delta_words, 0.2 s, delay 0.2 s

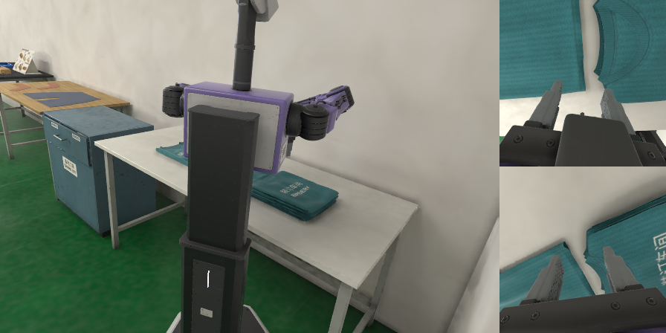R 222 540 1545, 0 100 0, 59 0 -81, 59. L 64 540 1441, 0 100 0, 58 0 -81, 58. Base. Camera 696, 3 38 92, 100 -9 0

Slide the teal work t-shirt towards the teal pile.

R right 1 tipaway 0 L right 1 tipaway 0 B511501598
